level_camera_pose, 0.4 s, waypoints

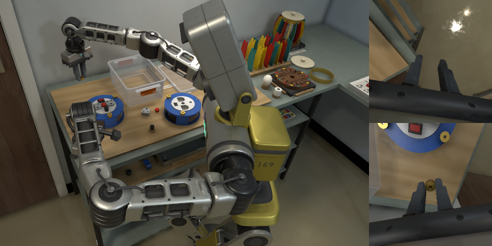R -369 728 1069, 0 100 0, -58 0 -81, 18. L -236 771 650, 0 100 0, -25 0 -97, 30. Base. Camera 1705, 5 66 75, 100 -7 0
R408682517500600500442500419018 L441693412500600500475500403030 B500500500

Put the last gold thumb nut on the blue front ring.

R408682518500600500440500420000 L441693413500600500476500403030 B500500436
